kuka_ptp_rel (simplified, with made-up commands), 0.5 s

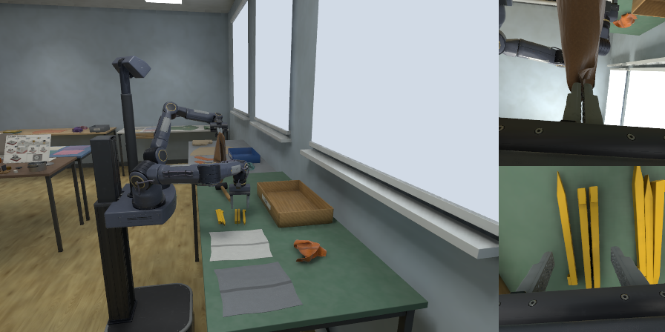R joints 25 74 64 87 -83 82 -25, 524 -100 67, 0 0 -100, -99 13 0, 73. L joints 52 24 40 80 35 93 -103, 453 243 414, 2 -95 -32, 100 2 -1, 2. Torso joints 594. Base. Camera 312 -1622 688, 17 95 -25, 99 -17 0

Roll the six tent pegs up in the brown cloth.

R: PTP_REL {A1 0.11, A2 0.75, A3 -0.90, A4 -0.06, A5 -0.68, A6 -0.98, A7 0.07}
L: GRIP(0.0)
